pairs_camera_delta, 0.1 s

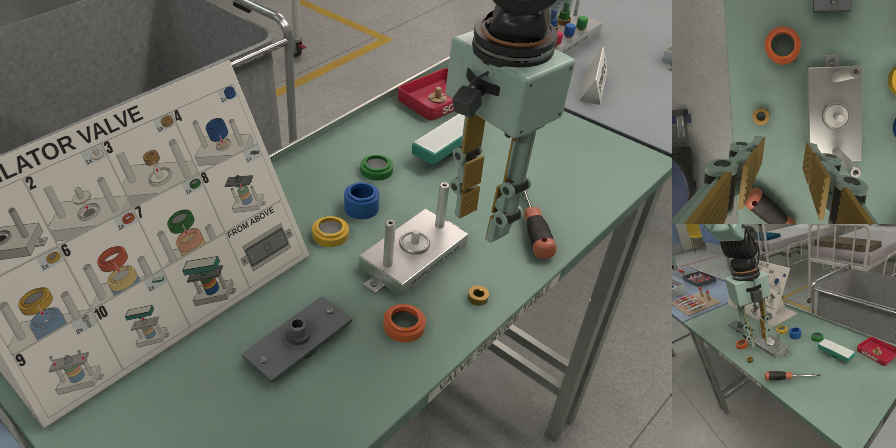R 197 -18 962, 0 75 67, -58 -54 61, 48. Camera 736, 0 -75 -66

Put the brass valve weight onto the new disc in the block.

position x=+0 y=+50 z=+1 rotation rx=-0.8 ry=+0.0 rz=-0.1
